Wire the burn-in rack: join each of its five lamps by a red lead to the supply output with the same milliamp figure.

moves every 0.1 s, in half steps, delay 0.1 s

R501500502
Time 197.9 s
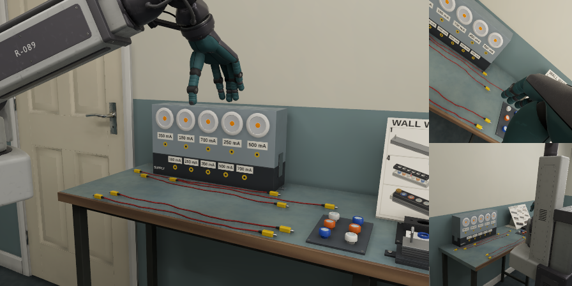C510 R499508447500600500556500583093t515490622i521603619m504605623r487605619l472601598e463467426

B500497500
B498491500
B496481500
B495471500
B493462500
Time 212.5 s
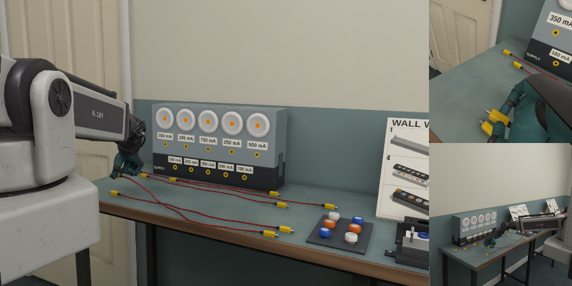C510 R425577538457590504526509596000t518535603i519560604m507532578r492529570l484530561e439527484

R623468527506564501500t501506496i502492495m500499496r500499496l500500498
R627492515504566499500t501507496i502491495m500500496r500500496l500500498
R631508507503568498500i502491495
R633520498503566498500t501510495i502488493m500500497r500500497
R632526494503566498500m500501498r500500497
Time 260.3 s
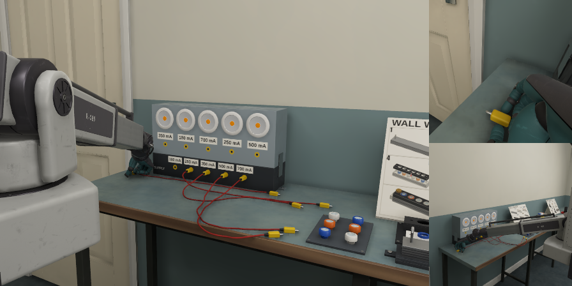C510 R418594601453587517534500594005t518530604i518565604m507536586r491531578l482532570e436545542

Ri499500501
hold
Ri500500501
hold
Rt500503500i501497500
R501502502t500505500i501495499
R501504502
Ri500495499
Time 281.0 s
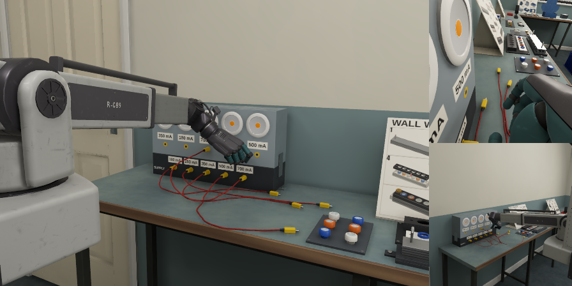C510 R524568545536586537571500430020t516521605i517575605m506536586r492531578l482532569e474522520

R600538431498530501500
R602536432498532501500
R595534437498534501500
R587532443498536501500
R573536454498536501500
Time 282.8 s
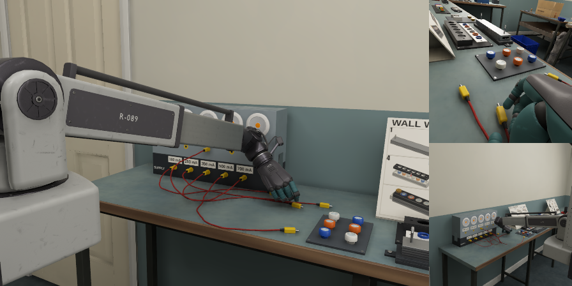C510 R560589520547587512524500403019t516521605i517575605m506536586r491532578l482532570e514541519

R500500500
hold
R504504495
R510512483
R512520479
R508524487
R503518498t500503499i500497500
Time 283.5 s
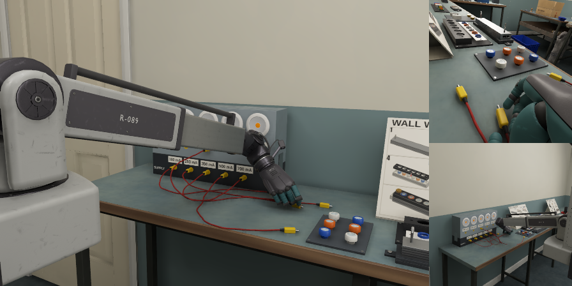C510 R562592517547587512524500403019t516521605i517575605m506536586r491532578l482532570e515543517

R501510502t501506499i501493500
Rt501510499i501490500
Rt501510499i501489499
Rt500508499i500495499
Rt500503500i500499500
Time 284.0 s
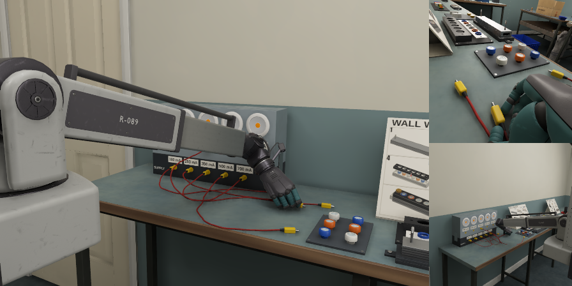C510 R562593517547587512524500403005t518530604i518564605m506536586r491532578l482532570e516545517

Rt500497499i501497499m500500499r500499499l501500500
Rt499495500i500499500m500500501l500500501
R502500499t499499500i500498500
Rt500503501
Rr500501500
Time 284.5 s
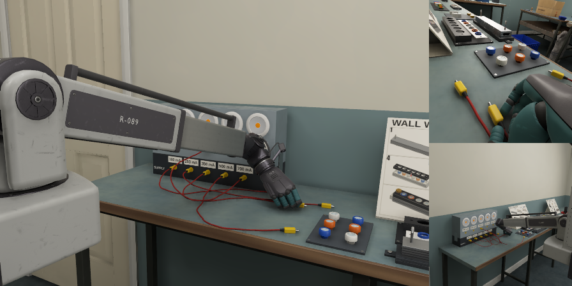C510 R562593517547587512524500403005t518530604i518562605m506536587r492531578l482532570e516545517

Rt500501499i500498499r500501500
Rt500503498i501495498m500500498r500500498l501500499
Rt500505497i501493496m500498496r500499496l502499496
R501500497500490500500t500506498i501493497m500498496
R498500494500474500500m500498496r500499496l502499496
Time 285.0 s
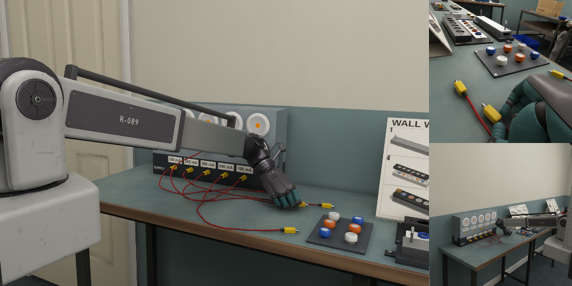C510 R562593517547587512524500403000t518534603i519558603m506535585r492531577l482532569e516545517

R496500488500458500500t500503499i500497499m500498496r500499496l502499496
R495500486502448499500t500503499i500498499m500498496r500499496l501499496
R496500483502440499500t500502499m500499496r500499496
R496500483500438500500i500498499r500499496l500501499
R494498485500438500500t499501500i500498500m500501499r500500498l500501502
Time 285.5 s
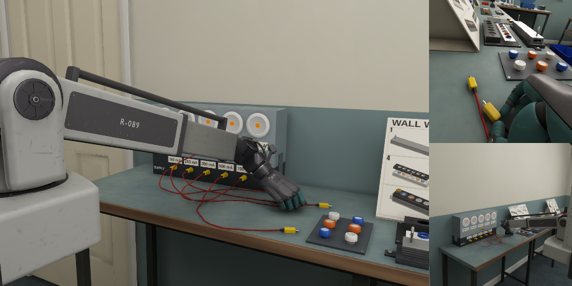C510 R560593514538587531563500422000t518536604i519557603m506532579r492530571l483530562e509544501

R495498486502442499500m500501502r500500501l500501503
R496500488502446499500m500502503r499501502l500501504
R498500489500454500500m500501504r499501502l500501504
R500500493500468500500t499500499i500499499m500501503r500500501
R501500497502484499500t499496500i499505500m500501503r500500502
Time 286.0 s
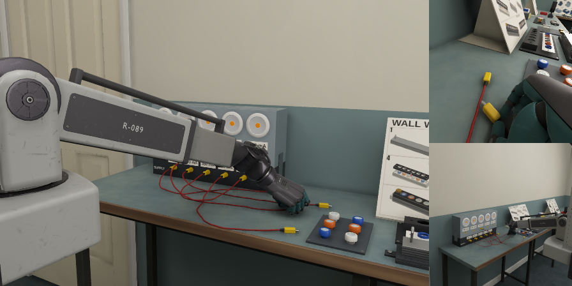C510 R558593512520587544591500459000t518536605i519558604m506534581r491531574l482531565e507543481

Rt499491500i499510501m500501503r500501503l500501502
Rt498491500i498512501m500501503r500501503l500501502
Rt500493500i499508501m500501503l500501502
Rl500500504
Rr500500501l500500503
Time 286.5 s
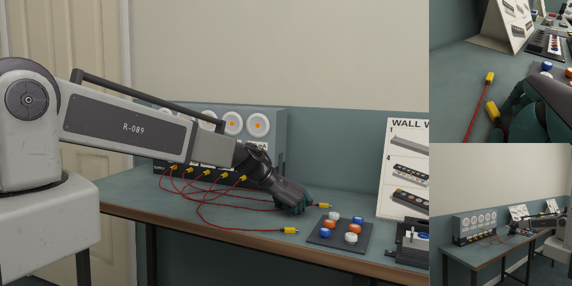C510 R558593512519587546593500463012t517526604i517570605m507536586r492531577l482532568e507544478

hold
R502492499500504500500
R503480501498510501500
R504476502498522501500t500501500
R505486504500534500500
R506496505500546500500
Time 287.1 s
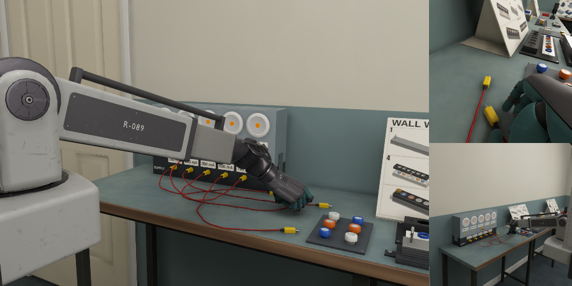C510 R559590512522587544589500455013t517525604i517570605m507536586r492531579l482532570e507541481

R507498507500554500500
R508498509500554500500
R507498507500552500500
R506500505498546501500i500499500
R506500505498540501500
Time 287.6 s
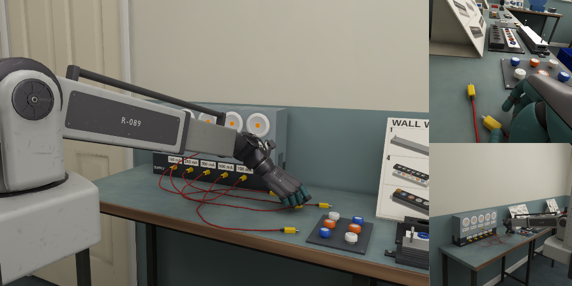C510 R561589512538587532565500424012t517526604i517570605m507536586r492531579l482532570e508540497

R508500504500532500500
R507500503500526500500
R504500502498518501500
hold
hold
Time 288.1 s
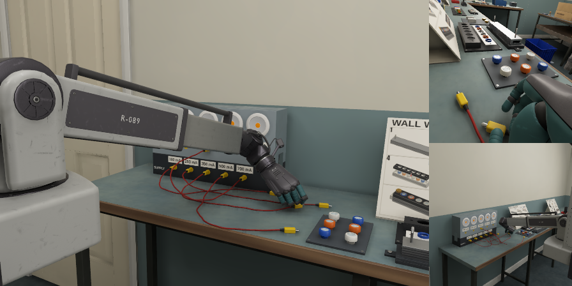C510 R562589513546587518537500407012t517526604i517569605m507536586r492531579l482532570e513541508

R500500500500500500500
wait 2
R503500501500494500500t500501500
R502502503500484500500
R503506505500476500500i500499500
R503506505500472500500t500503499i500496499m500500498r500499497l500500499
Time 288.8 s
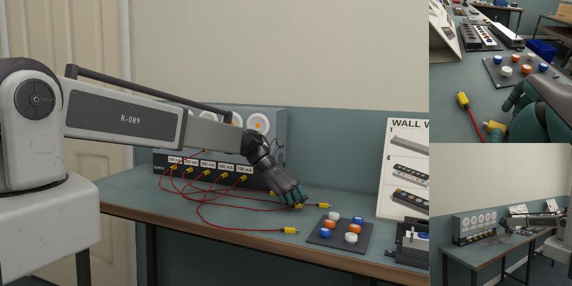C510 R563589513545587520541500409011t517526604i517569605m507536586r492531579l482532570e513541507

R502506503500472500500t500500499i500499500m500501500r500500499l500500501
R502506503500474500500t500503499i500497499m500500499r500500498l500500499
R504508502500480500500t500500501i500501500m500500502r500500501l500500501
R503510501
R503510498502496499500t500501500i500499500
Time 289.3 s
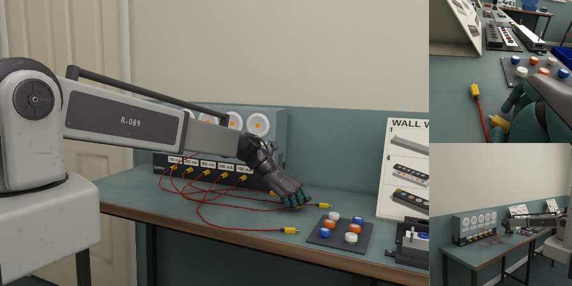C510 R563591515539587529561499420008t517529604i518567605m507536586r492531577l482532570e510542500

R504506495m500500499r500500499
R504504492i500499501m500501500r500500499
R504504495t500501500
R503506498t500502499i500498499m500500499r500500499l501500500
R502506499t500501500i500498499m499500500r499500500
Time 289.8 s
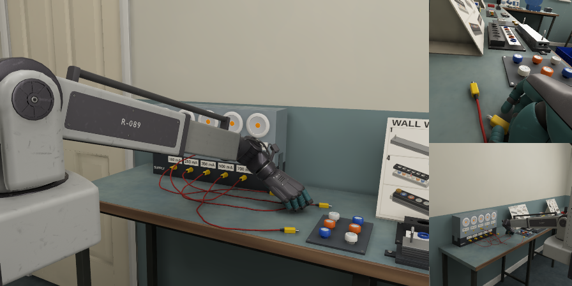C510 R564592514539587530562500422007t517530604i518566605m507536587r492531578l482532570e511544498

R500508500
R500510500t501503500i501497499m500499499r500500498l500500499
R501512502t500499500i500500501m500500501r500500499l500501501
R500500500t500502499i500498499m500500499r500500499l501500500
Rt499501500i499501501m500501501r500500501l500501501
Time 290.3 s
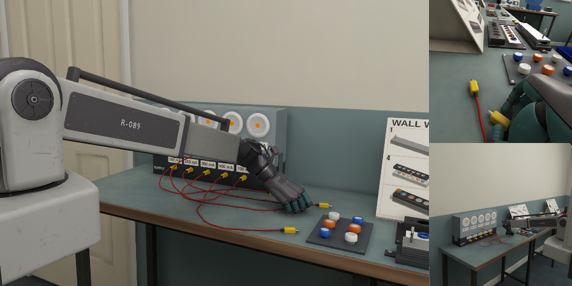C510 R563594513539587531562500422004t518531604i519563604m506536586r491531577l482532570e511545498

hold
hold
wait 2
R503502501i500499500
R503504501t500504501i500496500
Ri501496499
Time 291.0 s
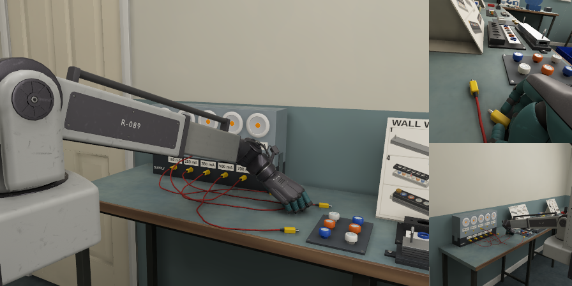C510 R563594513539587530562500422003t517532604i518564605m506537586r491531579l481533570e511545498

R501504502t500504500i501496499
Rt500500499i500498499r500500499l501500500
Rt500504497i501494497m500499497r500499496l501499498
Rt501508495i502490494m500498496l502499496
Rt501510495m500498496r500499496
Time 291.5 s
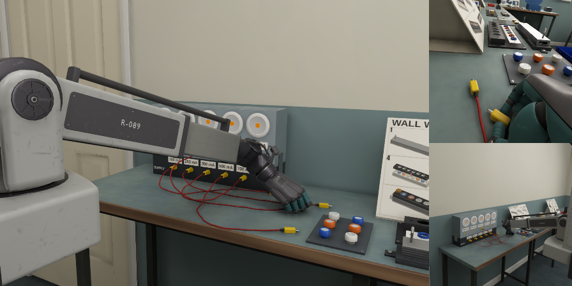C510 R564594514539587531562500422000t518534603i519560604m506536586r491531578l482532570e511545498

Rt500508498i501493497m500498496r500499496l502500496
Rt501508497i501492497m500498496r500499496l501499496
R500500500t501510495i501491495m500499496r500499496l501499496
R492480503i502490494m500499496r500499496l501499496
R480458506498496501500t501509496i502491495m500499496r500499496l501500496
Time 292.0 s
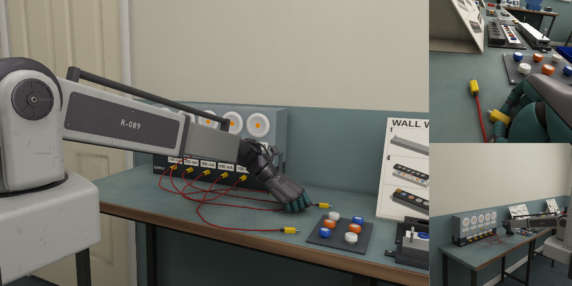C510 R563594514539587531562500422000t518536603i519559604m506533579r492530572l483531563e511545498

R454448510498494501500t501505497i501495497m500499496r500499496
R426450512500492500500t501504498i500496498m501499496r500499496l500500497
R402456517500490500500m501499496r500500496
R390462517501490502500i501494497m500500496r500500496
R384468519501490502500t501506497i502492496
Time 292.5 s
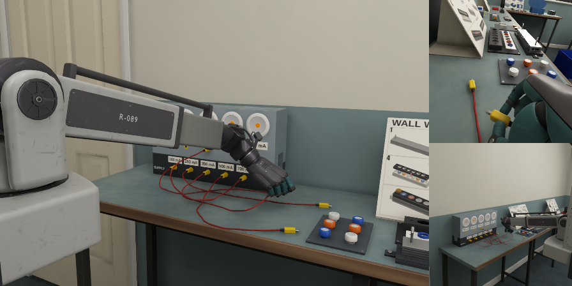C510 R551583516537587532566499425000t518536603i519560604m507532574r492528567l483531558e497535498

R383470520500492500500t501507496i502491495m500501498r500500497
R383470520500490500500t501508495i502490494
R381468521501490502500t501509495i501490494
R382470523499490503500t502511495i502488493r500501498
R384472529499490503500
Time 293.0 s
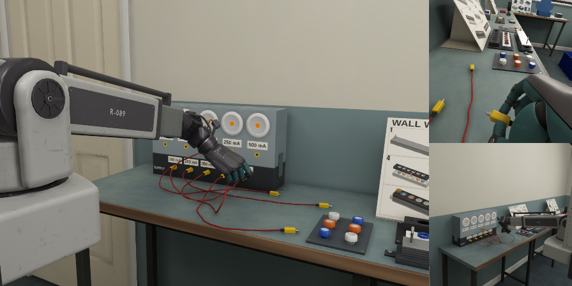C510 R517573521534587536573500431000t517536603i519559604m507533570r492528565l483530557e469527497

R389476543500488500500t502511494
R394478558500488500500
R404484576499488503500
R414488586499488503500
R421490593501488502500
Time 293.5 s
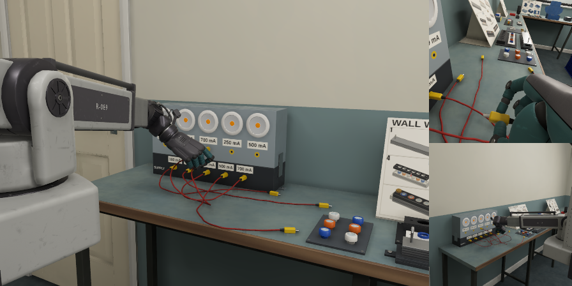C510 R488567534531587539579499439000t516537604i524558604m507533570r492529564l483530557e446522504

R422490598501488502500
R425492598501488502500
R425492598501486502500
R425490596501486502500
R425490596501488502500
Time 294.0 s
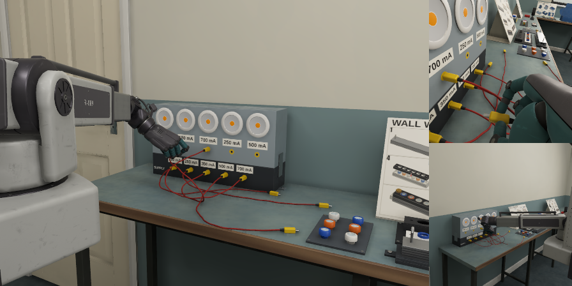C510 R467565559526587541585500447000t516537604i524558604m507533570r492529564l483530557e429520525

R433492593501488502500
R442494589500488500500
R458498580500490500500
R474500571501490502500
R492502559501492502500t502510494
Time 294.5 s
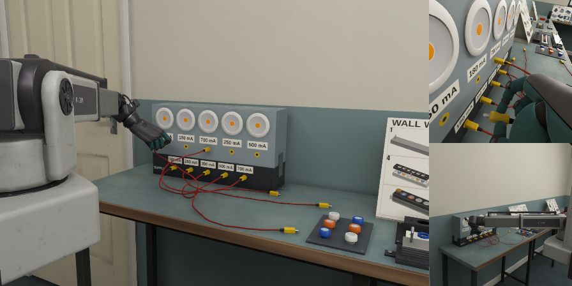C510 R449563582522587543590499456000t516537604i524558604m507533570r492529564l483530557e415518545

R506504547501494502500t502509495i497491494
R508504526t502506497i496494496l501501500
R506500508t502505498i497494497
hold
R502500499502500499500t502505497
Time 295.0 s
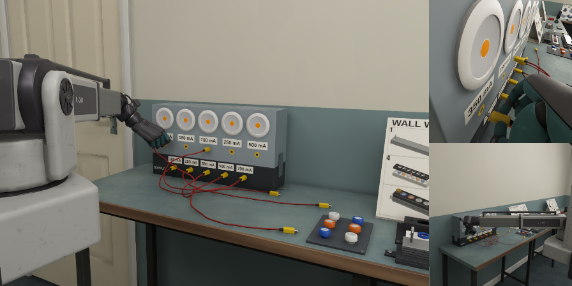C510 R448564592519587545592500460000t516537604i519560605m507533570r492529564l483531556e416519553

R502500499l500500501
hold
hold
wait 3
R503500498
hold
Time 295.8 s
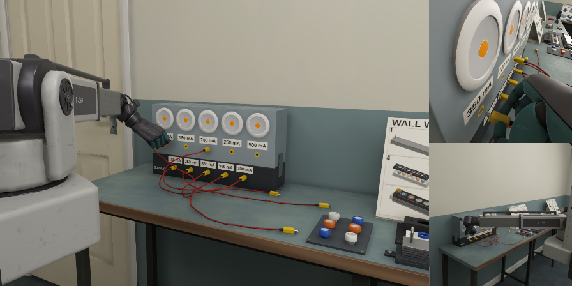C510 R448564592520587545592500460000t516536604i519560605m507533570r492529564l483531556e415519553

hold
hold
R503498505498504501500
R504498509498508501500
R505500511
R506500508
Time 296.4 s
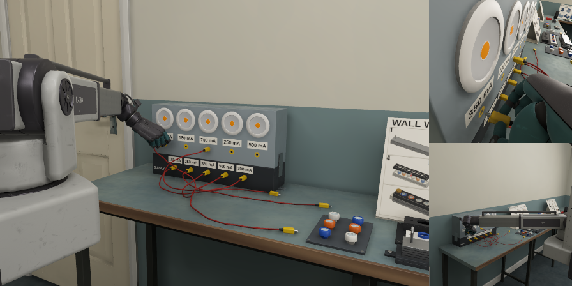C510 R449564593521587544590500457000t516536604i519560605m507533570r492529564l483531556e416519555

R507498507
R507498507
hold
R503500505t502507497i502492495
Rt502508497i502491494
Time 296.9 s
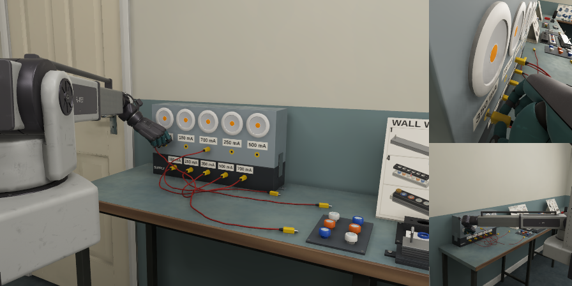C510 R450564594521587544590500457000t516536603i519560605m507533570r492529564l483531556e416519557

Rt502509496i502490494
Rt503510495i502489493
Rt503511494i502488493
Rt503512494
R503502505502502499500t504519488i504481486m500500501r499500500l501500502
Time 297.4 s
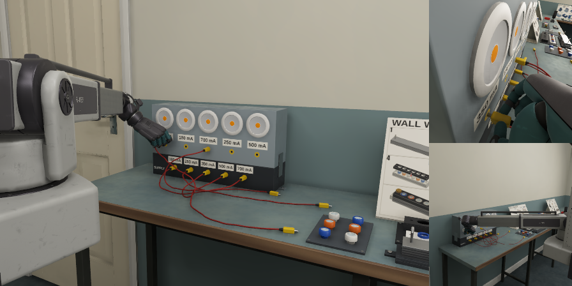C510 R450564595521587544590500457000t516537603i519559604m507533570r492529564l483531556e416519557

R507502510502504499500t506526481i506476479
R509502513503506498500t506526480i506476478r500500499l501500501
R510502515504506499500
R510504518504504499500m500500499
R512504521503504498500
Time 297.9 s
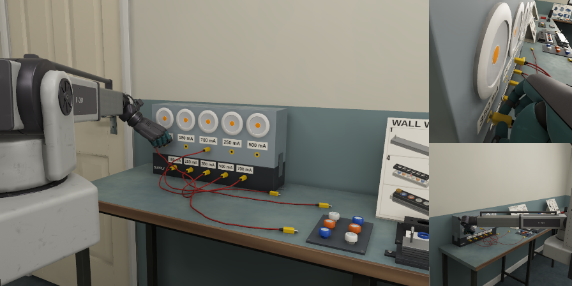C510 R451564596524586545588500453000t514537603i519559604m507533571r492529564l483531557e416520559

R511504519502504499500
hold
R507502510
R505500504
R503500501
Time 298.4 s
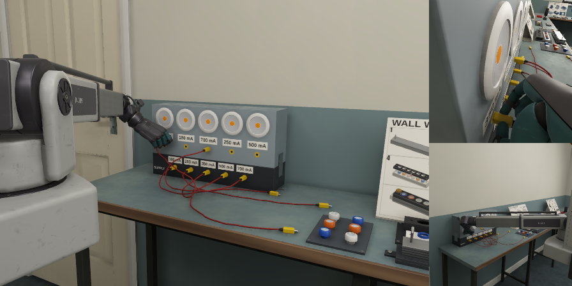C510 R451564597526585546587500450000t513538603i519559604m507533570r492529564l483531557e416521560

R503500501
R503500501
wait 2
R505500504t505519487i504481486
Rt501506497i501494497r500500499
Rt500499500i500501500r500501500l499500500
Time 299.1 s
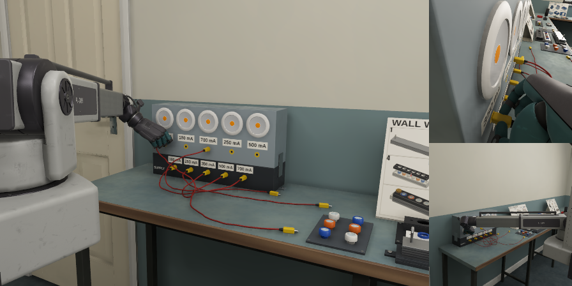C510 R451564596526585546587500451000t515537604i519559604m507533570r492529564l483531557e416520559

Rr499500500l499500500
R503498501t501499500r500499500l501500500
R501494497t501499500i500500499r500499500l501500500
R496482488t501496499i500503500
R495470479t501497500i500501500m500500502r500500501l500500502
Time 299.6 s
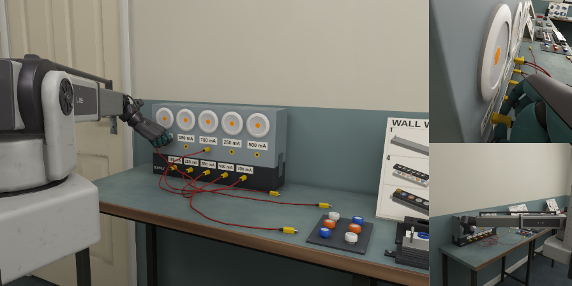C510 R451563596526585546587500451000t514535604i519561604m507533570r492529565l483531557e416520559

R506464469500504500500t501495500i499504501m500500504r500500503l500500503
R522466461500508500500t502493502i499506501m499501510r499501506l500499505
R550476449500512500500t502493501i499508501m499502511r499500506l500501509
R574488439498514501500t501495499m499503510r500500505l500501505
R594498432498514501500m500503507r500500504l500501503
